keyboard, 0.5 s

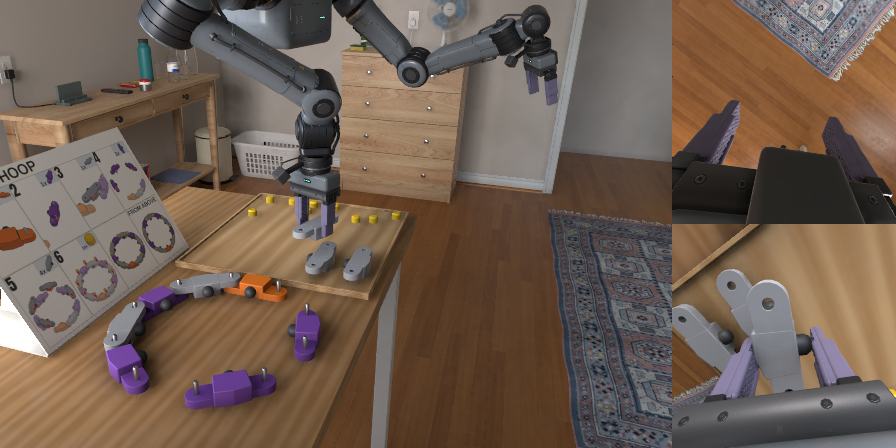R -35 475 1077, 0 100 1, -80 0 60, 56. L 590 281 1590, 31 94 16, 18 11 -98, 94. Base. Camera 561, 1 40 92, 100 -2 0

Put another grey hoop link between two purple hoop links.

R> a60 r15 s127 e21 x10
